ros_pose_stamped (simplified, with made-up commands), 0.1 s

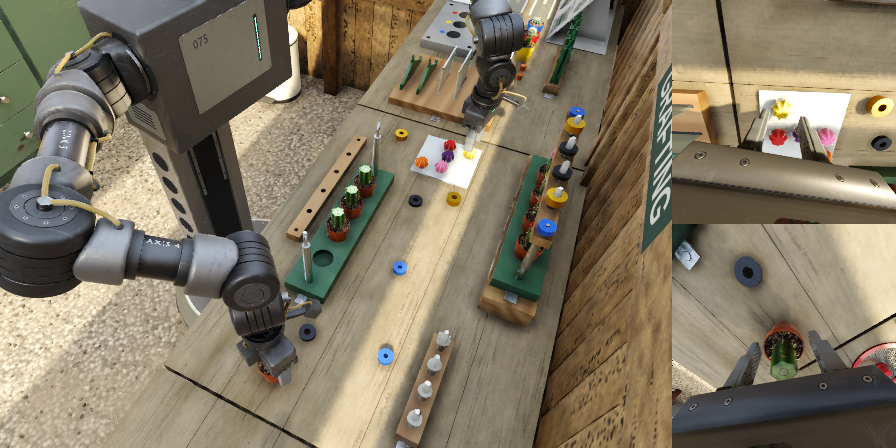R 526 -352 48, 0 0 -100, 97 -23 0, 67. L 542 382 61, 0 0 -100, 2 -100 0, 39. Camera 818 -540 847, -38 49 -78, 79 61 0
right_pose: {position: {x: 0.5265, y: -0.3522, z: 0.0479}, orientation: {x: -0.785, y: -0.620, z: 0.000, w: 0.002}}
right_gripper: {position: 0.0667}
left_pose: {position: {x: 0.5419, y: 0.3820, z: 0.0612}, orientation: {x: 1.000, y: 0.011, z: -0.001, w: 0.002}}
left_gripper: {position: 0.0393}

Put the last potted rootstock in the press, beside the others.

right_pose: {position: {x: 0.5252, y: -0.3518, z: 0.0405}, orientation: {x: -0.785, y: -0.620, z: -0.001, w: 0.001}}
left_pose: {position: {x: 0.5415, y: 0.3826, z: 0.0611}, orientation: {x: 1.000, y: 0.011, z: -0.001, w: 0.002}}
